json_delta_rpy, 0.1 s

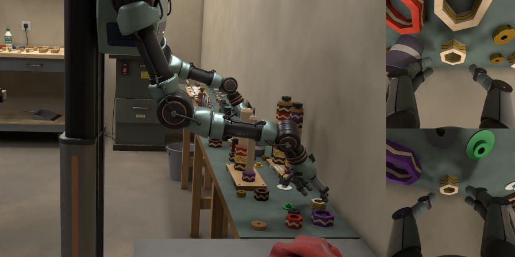R 618 -134 53, 48 32 -82, -55 83 1, 56, tips 0 -37 145, 12 36 146, -12 36 146. L 490 514 64, 55 -7 -83, 5 100 -5, 71, tips 0 45 146, 12 -43 147, -12 -43 146. Base. Camera 285 -1585 594, -3 97 -24, 100 4 5

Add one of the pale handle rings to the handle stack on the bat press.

{"right": {"position": {"x": 2.6, "y": 1.4, "z": -8.2}}, "left": {"position": {"x": 2.1, "y": 0.3, "z": -10.9}, "rotation": {"roll": 0.4, "pitch": -0.4, "yaw": 0.9}}}
